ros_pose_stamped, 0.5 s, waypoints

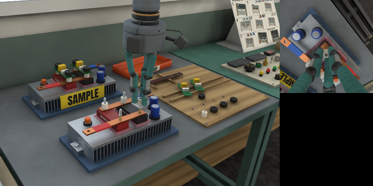R 379 -384 131, 0 1 -100, 0 100 1, 15. Camera 829 139 494, -58 -68 -45, -78 63 6
pose: {position: {x: 0.3786, y: -0.3842, z: 0.1312}, orientation: {x: 0.000, y: -1.000, z: -0.005, w: 0.000}}
gripper: {position: 0.0153}

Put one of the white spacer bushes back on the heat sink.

pose: {position: {x: 0.3784, y: -0.3841, z: 0.1027}, orientation: {x: -0.001, y: -1.000, z: -0.003, w: -0.001}}
gripper: {position: 0.0118}
